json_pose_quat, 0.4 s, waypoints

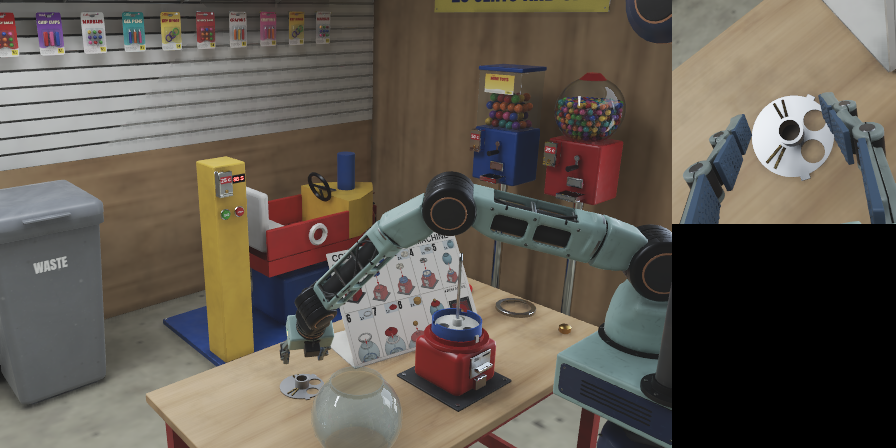R 681 269 835, 58 -31 -75, -47 -88 0, 70. Base. Camera -409 1074 1604, 73 -61 -31, -64 -77 0
{"arm": {"position": [0.681, 0.269, 0.835], "rotation": [0.086, 0.907, -0.227, 0.343], "gripper": 0.070}, "base": [0.000, 0.000, 0.000]}

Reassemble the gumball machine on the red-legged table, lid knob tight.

{"arm": {"position": [0.685, 0.272, 0.835], "rotation": [0.082, 0.908, -0.220, 0.346]}}
